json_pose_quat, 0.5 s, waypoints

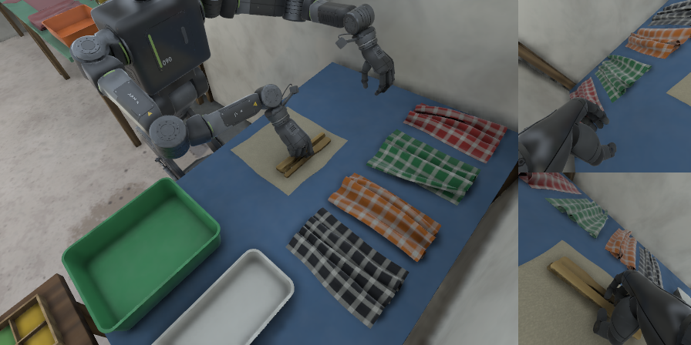R 531 66 13, 1 0 -100, 100 -4 1, 10, tips 18 29 107, 18 64 108, 6 45 63, -10 43 56, -22 42 50. L 599 391 101, 0 0 -100, -99 14 0, 35, tips 15 -22 125, 21 -71 126, 4 -72 125, -12 -72 122, -27 -74 109. Base. Camera 918 -437 740, -48 39 -79, 74 66 -12
{"right": {"position": [0.531, 0.066, 0.013], "rotation": [0.003, 0.721, 0.692, 0.001], "gripper": 0.010, "thumb": [0.018, 0.029, 0.107], "index": [0.018, 0.064, 0.108], "middle": [0.006, 0.045, 0.063], "ring": [-0.010, 0.043, 0.056], "little": [-0.022, 0.042, 0.050]}, "left": {"position": [0.599, 0.391, 0.101], "rotation": [0.000, -0.656, 0.755, 0.000], "gripper": 0.035, "thumb": [0.015, -0.022, 0.125], "index": [0.021, -0.071, 0.126], "middle": [0.004, -0.072, 0.125], "ring": [-0.012, -0.072, 0.122], "little": [-0.027, -0.074, 0.109]}, "base": [0.000, 0.000, 0.000]}

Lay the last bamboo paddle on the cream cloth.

{"right": {"position": [0.531, 0.065, 0.011], "gripper": 0.011, "thumb": [0.018, 0.028, 0.107], "index": [0.018, 0.065, 0.108], "ring": [-0.011, 0.042, 0.056]}, "left": {"position": [0.599, 0.391, 0.102], "middle": [0.004, -0.071, 0.125], "little": [-0.027, -0.073, 0.109]}}
